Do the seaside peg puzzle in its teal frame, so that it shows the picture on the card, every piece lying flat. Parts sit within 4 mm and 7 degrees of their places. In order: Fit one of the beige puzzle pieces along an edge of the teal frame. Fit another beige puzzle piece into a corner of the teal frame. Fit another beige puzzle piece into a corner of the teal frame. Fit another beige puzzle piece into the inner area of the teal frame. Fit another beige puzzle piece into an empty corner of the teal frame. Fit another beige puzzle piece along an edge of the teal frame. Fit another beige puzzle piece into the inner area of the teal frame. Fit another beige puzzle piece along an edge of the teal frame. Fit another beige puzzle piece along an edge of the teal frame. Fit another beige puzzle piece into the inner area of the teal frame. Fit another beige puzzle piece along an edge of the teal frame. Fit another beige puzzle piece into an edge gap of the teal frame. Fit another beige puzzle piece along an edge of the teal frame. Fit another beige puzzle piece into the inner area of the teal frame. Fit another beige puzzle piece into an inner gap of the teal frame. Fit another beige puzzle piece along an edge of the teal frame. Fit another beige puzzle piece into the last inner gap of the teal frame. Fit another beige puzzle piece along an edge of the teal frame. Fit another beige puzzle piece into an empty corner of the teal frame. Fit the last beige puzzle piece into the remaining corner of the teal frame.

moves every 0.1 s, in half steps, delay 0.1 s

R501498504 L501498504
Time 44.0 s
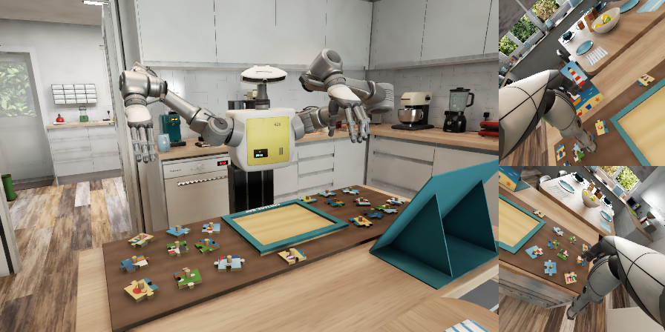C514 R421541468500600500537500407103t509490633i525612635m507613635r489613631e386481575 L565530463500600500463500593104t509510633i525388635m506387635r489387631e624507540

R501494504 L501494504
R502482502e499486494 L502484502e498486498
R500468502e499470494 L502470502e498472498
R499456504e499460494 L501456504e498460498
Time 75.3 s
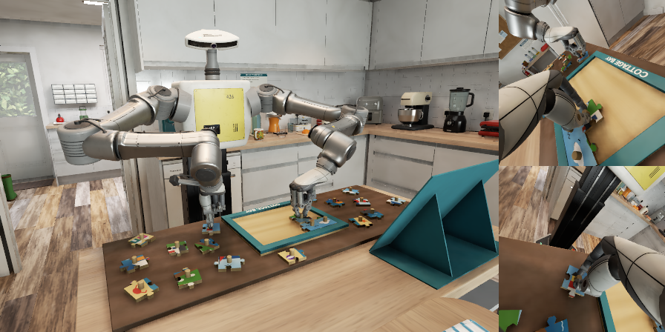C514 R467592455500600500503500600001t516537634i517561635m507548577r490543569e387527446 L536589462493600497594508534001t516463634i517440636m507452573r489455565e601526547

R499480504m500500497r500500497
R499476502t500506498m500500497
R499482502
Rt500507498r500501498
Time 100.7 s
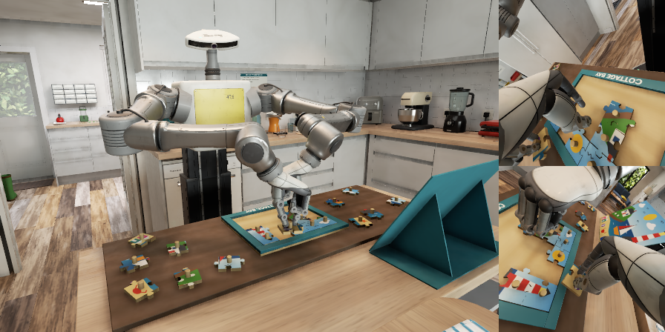C514 R522579433498600499598502519000t517539635i517563636m507547573r490545565e413521440 L529582466497600498599503486011t515468634i517431636m507453579r489456571e595523536

R503494623501574498500 L599500580503542497500
R504498625501578498500 L602504583503546497500
R504502627498580499500 L606508586503546497500e529486549
R504506627498582499500 L606510586503546497500e527480548
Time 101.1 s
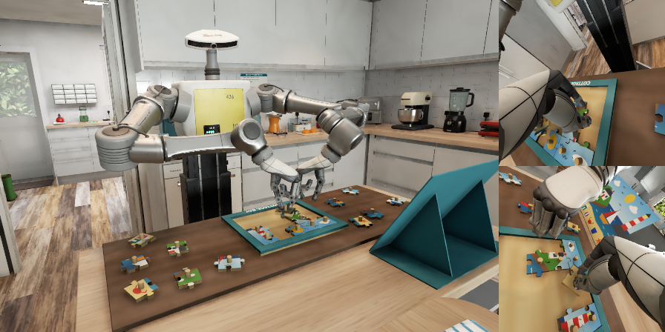C514 R523578458498600500594501465000t517539635i517563636m507547573r490545564e414535444 L551582482498600499590501456011t515468634i517431636m507453580r489456571e603520549

R504510625498580499500 L602514585503544497500
R504514619498576501500 L597514581503542497500
R501520591497558503500 L575512563503534497500
R499524558497538503500 L546508539501522496500
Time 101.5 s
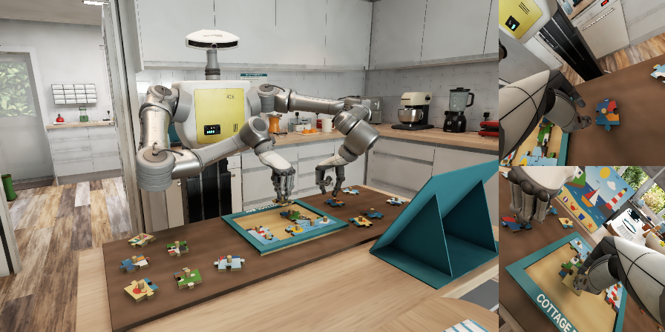C514 R524581482500600500564500423000t517539635i517563636m507547573r490545564e435551454 L570585498499600499573500432011t515468634i517431636m507453580r489456571e608518560

R497526526499518502500 L518502517
R494524507499506502500 L503498505502504499500
R496518501
R498512501
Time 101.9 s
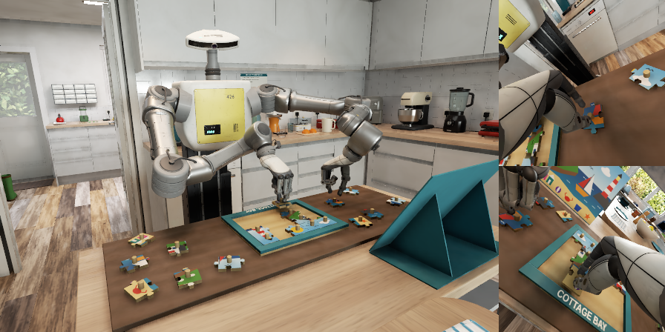C514 R524586485499600499557500418000t517539635i517563636m507547573r490545564e438556458 L573586500500600500570500429011t515468634i517431636m507453580r489456571e608518561

R499506502
hold
hold
hold
hold
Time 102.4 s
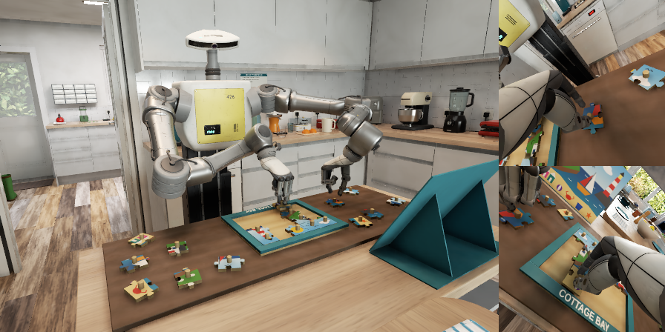C514 R524587485498600499557500418000t517539635i517563636m507547573r490545564e438556458 L573586500500600500570500429011t515468634i517431636m507453580r489456571e608518561

hold
R496500499 L494498498
R494500498
hold
L496498499
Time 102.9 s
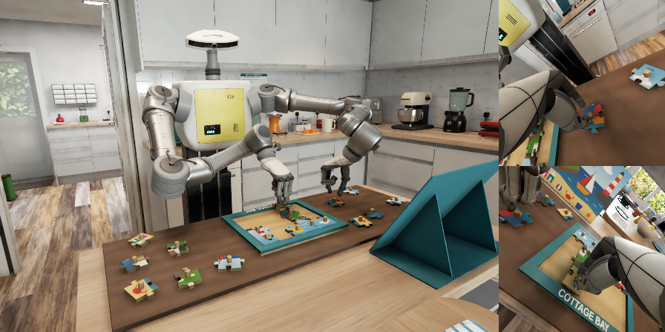C514 R524587485498600499557500418000t517539635i517563636m507547573r490545564e438556458 L573586500500600500570500429011t515468634i517431636m507453580r489456571e608518561

hold
hold
L498508501
L498522501
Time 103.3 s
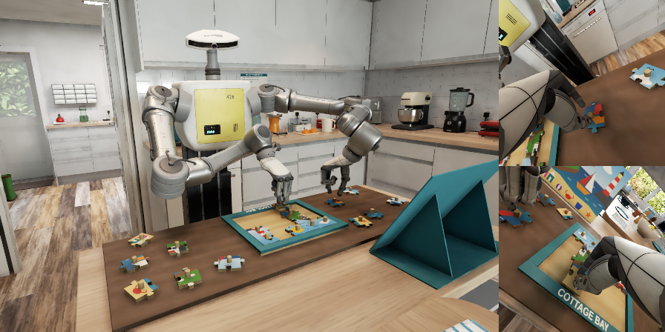C514 R524587485498600499557500418000t517539635i517563636m507547573r490545564e438556458 L573586500500600500570500429011t515468634i517431636m507453580r489456571e608518560

R498500501 L499528502
R498502501 L499522502t500499500i500501500
R498506501 L497514503t501496500i500504500
R498508501 L498508501t501495500i500505500
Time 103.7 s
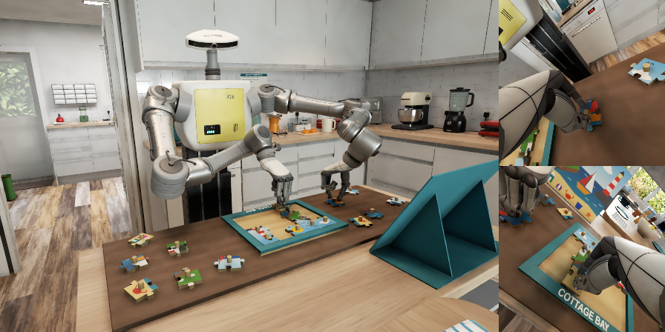C514 R524588485498600499557501418000t517539635i517563636m507547573r490545564e438557458 L573591500500600500570501429010t515468634i517431636m507453580r489456571e607521560

R498506501 Lt501495500i500506500
R498502501 Lt501495500i501506500
Lt501496500i501506500
Lt500499499i500502499
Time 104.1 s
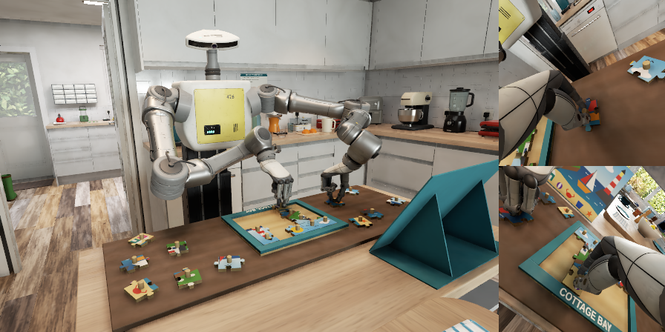C514 R524589485498600499557501418000t517539635i517563636m507547573r490545564e437557458 L573592500500600500570500429002t516463635i517437636m507453580r489456571e607522560

Lt500495498i500505498m500500498r500500498
Li501505498m500500496r500500497
L496496501t501494499i501506499r500500497
L496490501m500500497r500500497
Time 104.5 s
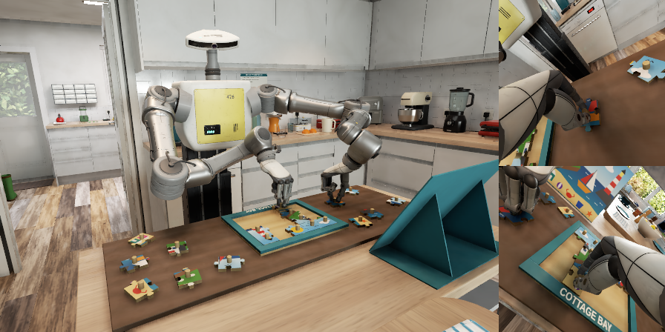C514 R524589485498600499557501418000t517539635i517563636m507547573r490545564e437557458 L573592500500600500570500429001t516462634i517438636m507453578r489456569e607522560

L498482501m500500497r500500497
L498476501m500500497
L498480501m500500497r500499498e501484496
Le500490494
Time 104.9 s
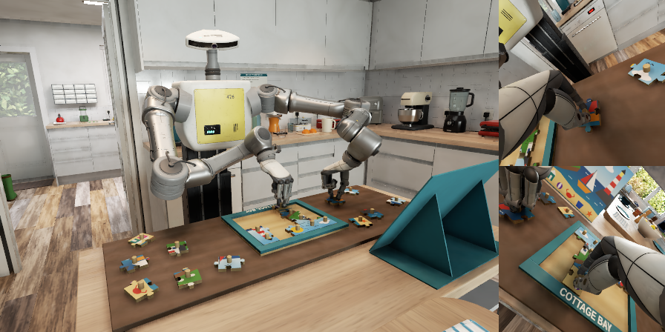C514 R524589485498600499557500418000t517539635i517563636m507547573r490545564e437557458 L573589500500600500570500429001t516462635i517438636m507452574r489456566e608519560

L498496501
hold
Rt501505498m500500499
R498502501t501502499i500498499 L496490501
